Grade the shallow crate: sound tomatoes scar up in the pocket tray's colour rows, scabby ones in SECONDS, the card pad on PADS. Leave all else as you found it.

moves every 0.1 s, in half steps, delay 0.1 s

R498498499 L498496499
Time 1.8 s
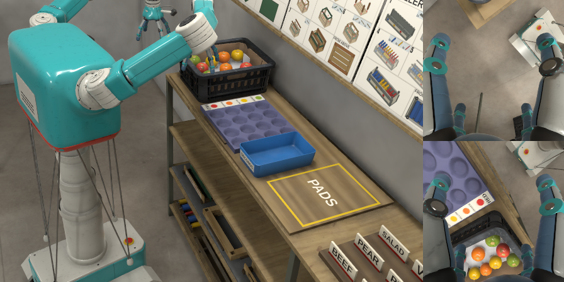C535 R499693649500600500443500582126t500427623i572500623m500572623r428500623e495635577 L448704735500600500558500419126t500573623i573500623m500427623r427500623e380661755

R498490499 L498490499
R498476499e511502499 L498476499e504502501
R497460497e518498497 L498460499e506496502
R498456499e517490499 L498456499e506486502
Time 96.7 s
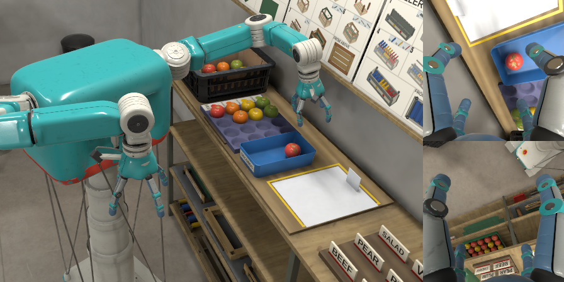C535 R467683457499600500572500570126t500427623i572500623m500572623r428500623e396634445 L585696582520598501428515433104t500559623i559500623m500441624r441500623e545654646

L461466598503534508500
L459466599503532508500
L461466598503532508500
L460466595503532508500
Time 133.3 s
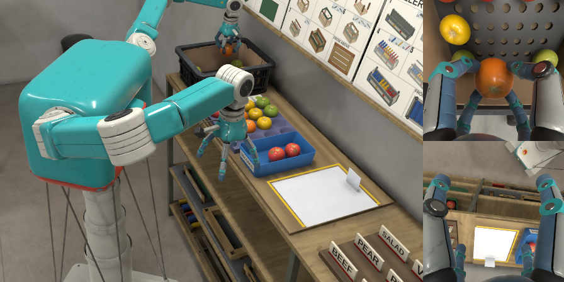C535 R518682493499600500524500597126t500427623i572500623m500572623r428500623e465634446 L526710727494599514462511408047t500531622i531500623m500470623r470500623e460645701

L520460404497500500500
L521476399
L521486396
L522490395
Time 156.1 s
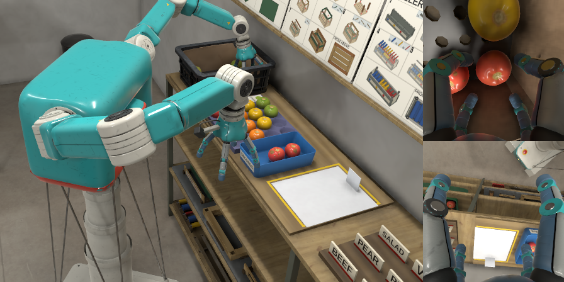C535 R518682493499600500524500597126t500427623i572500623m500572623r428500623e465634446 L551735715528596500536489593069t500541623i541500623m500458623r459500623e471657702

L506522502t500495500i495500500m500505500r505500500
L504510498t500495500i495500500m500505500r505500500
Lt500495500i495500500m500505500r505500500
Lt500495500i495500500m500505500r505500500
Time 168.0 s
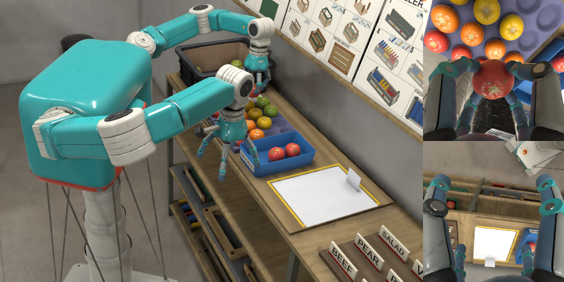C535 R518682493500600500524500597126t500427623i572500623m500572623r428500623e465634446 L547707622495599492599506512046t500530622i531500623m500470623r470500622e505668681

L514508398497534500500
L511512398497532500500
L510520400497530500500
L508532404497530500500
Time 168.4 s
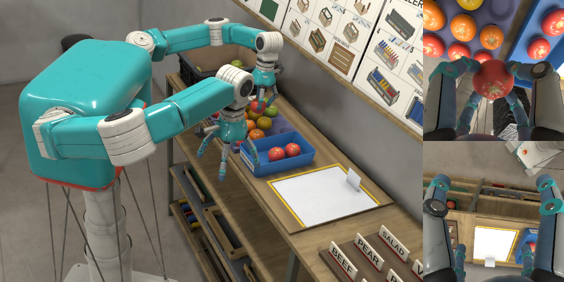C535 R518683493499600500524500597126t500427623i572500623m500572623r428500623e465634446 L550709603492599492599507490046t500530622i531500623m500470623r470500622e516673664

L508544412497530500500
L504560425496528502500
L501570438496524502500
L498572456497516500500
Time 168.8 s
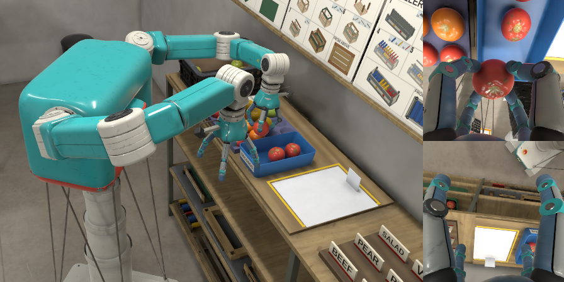C535 R518683493499600500524500597126t500427623i572500623m500572623r428500623e465634446 L551723583488599491594508466046t500530622i531500623m500470623r470500622e522680649

L498568472498510499500
L496558483
L495548490
L497536495
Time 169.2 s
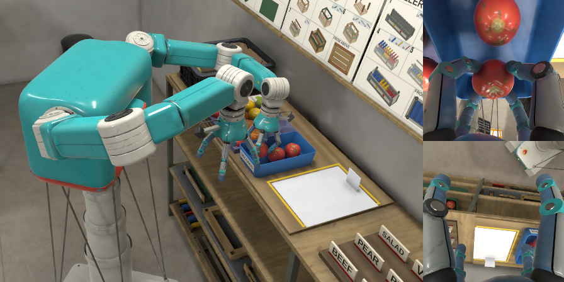C535 R518682493499600500524500597126t500427623i572500623m500572623r428500623e465634446 L551737578488599491592508462046t500530622i531500623m500470623r470500622e521687645

L495526496
L497512500
hold
hold
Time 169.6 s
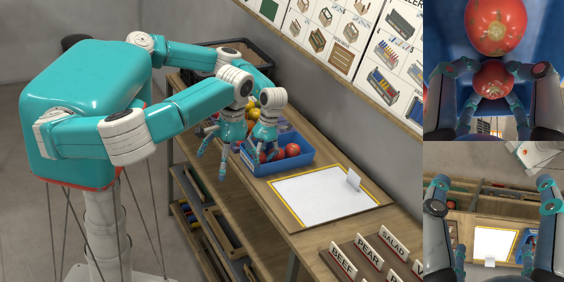C535 R518683493499600500524500597126t500427623i572500623m500572623r428500623e465634446 L551741578488599491592508462046t500530622i531500623m500470623r470500622e521689645

hold
hold
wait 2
L497494500
hold
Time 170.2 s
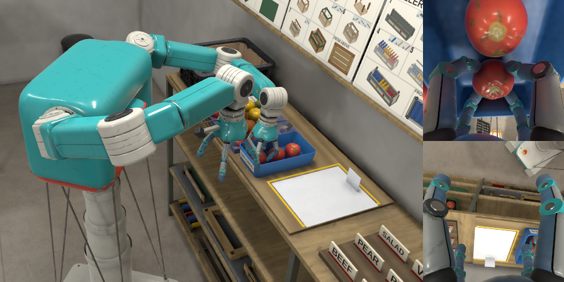C535 R518683493499600500524500597126t500427623i572500623m500572623r428500623e465634446 L551741578488599491592508462046t500530622i531500623m500470623r470500622e521689645

hold
Li488501497m499513496r512501497
Lt500494498i491501497m499510497r509501497
Lt500498499i497500499m500503499r503500499
Lt500501500i501500500m500499500r499500500
L499494502t500502500i502500500m500498500r498500500
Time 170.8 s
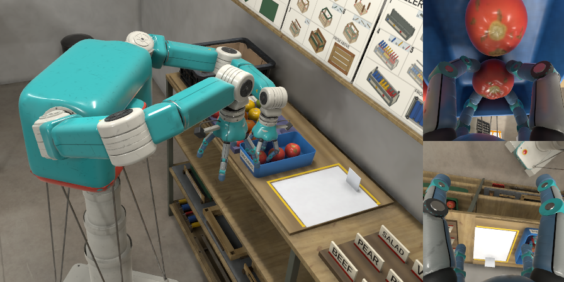C535 R518682493499600500524500597126t500427623i572500623m500572623r428500623e465634446 L550741578488599491592507462049t500531623i532500623m500468623r468500623e521688645

L499490502t500503500i503500500m500497500r497500500
L497472503t500504500i504500500m500496500r496500500
L498450506t500512500i511500500m500488500r488500500
L496428517t500513500i512500500m500488500r488500500
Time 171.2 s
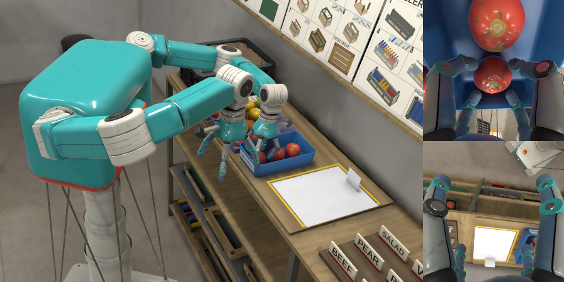C535 R518683493499600500524500597126t500427623i572500623m500572623r428500623e465634446 L550733579488599491592507462065t500539623i539500623m500461623r461500623e521686646

L492414530502500501500m500490500r490500500
L485412551
L478420568503502503500
L472438584
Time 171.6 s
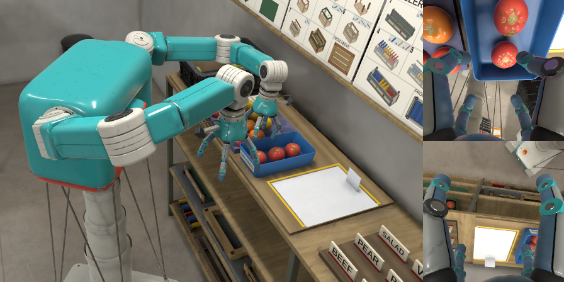C535 R518683493499600500524500597126t500427623i572500623m500572623r428500623e465634446 L548718589488599492592508462078t500546623i546500623m500454623r454500623e520677655

L467454593503500503500
L464472601505500504500
L462482605
L462488605502500504500
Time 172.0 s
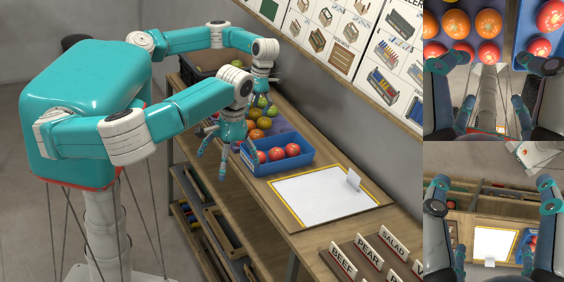C535 R518683493499600500524500597126t500427623i572500623m500572623r428500623e465634446 L541711610486599494592511462079t500546623i546500623m500454623r454500623e511672673

L461490604503500505500
L461492604505500504500
L464492603505500504500
L464492603505502504500
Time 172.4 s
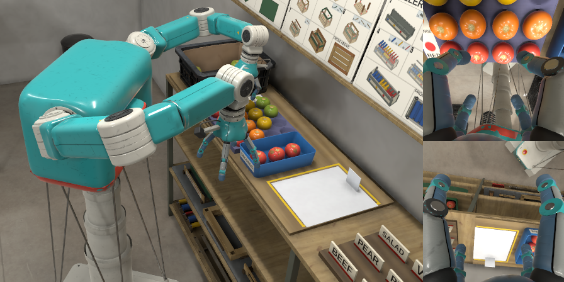C535 R518682493499600500524500597126t500427623i572500623m500572623r428500623e465634446 L533709633483599497592514462079t500546623i546500623m500454623r454500623e495666690

L462492602505502504500
L461492604
L461492604503500503500
L462492602505500504500
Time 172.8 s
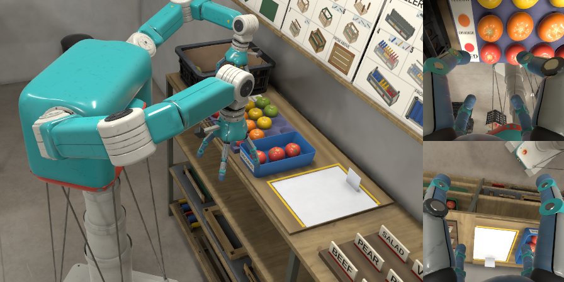C535 R518682493499600500524500597126t500427623i572500623m500572623r428500623e465634446 L525708656481598499591517462079t500546623i546500623m500454623r454500623e476655699

L464492603505500504500
L464492603503500503500
L462492605503500503500
L462492605505500504500
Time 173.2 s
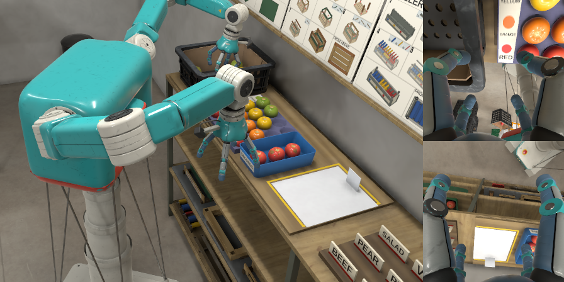C535 R518682493499600500524500597126t500427623i572500623m500572623r428500623e465634446 L517707679479598502591520463079t500546623i546500623m500454623r454500623e460641699

L464492603e455468491
L462494602502500504500
L462496602503502503500
L461504604503502503500
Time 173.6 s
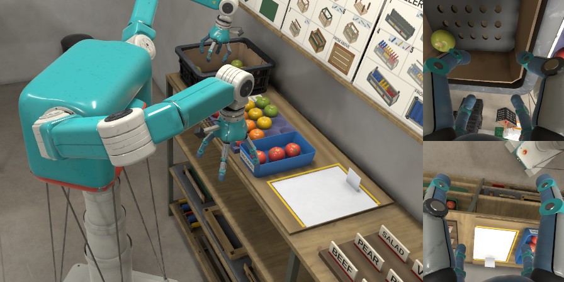C535 R518682493499600500524500597126t500427623i572500623m500572623r428500623e465634446 L509706701477597504590523463079t500546623i546500623m500454623r454500623e451635697

L461514601503500503500
L462532594503500503500
L464550582503500503500
L466566561
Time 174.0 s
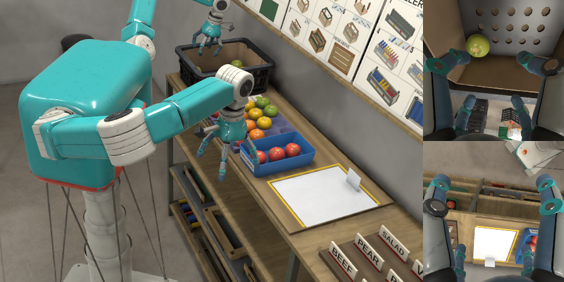C535 R518682493500600500524500597126t500427623i572500623m500572623r428500623e465634446 L500713722475597505589525463079t500546623i546500623m500454623r454500623e450634697

L475572539
L482562521
L488546508
L493524502
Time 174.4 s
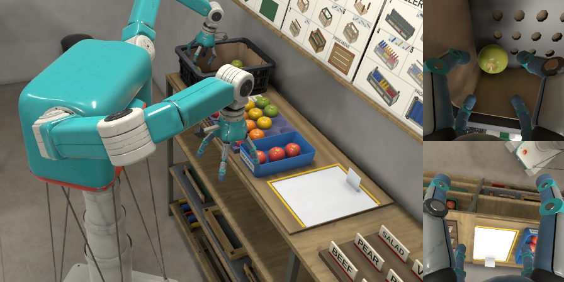C535 R518682493499600500524500597126t500427623i572500623m500572623r428500623e465634446 L496727728475597506589526463079t500546623i546500623m500454623r454500623e453638699

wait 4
L500498500
hold
L500500500
hold
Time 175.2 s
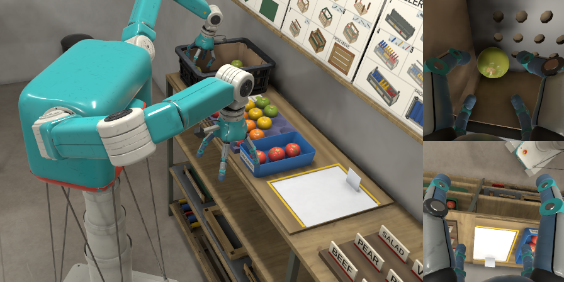C535 R518682493499600500524500597126t500427623i572500623m500572623r428500623e465634446 L496727728475597506589526463079t500546623i546500623m500454623r454500623e453638699

hold
hold
L494516500t500495500i495500500m500505500r505500500
L490534502
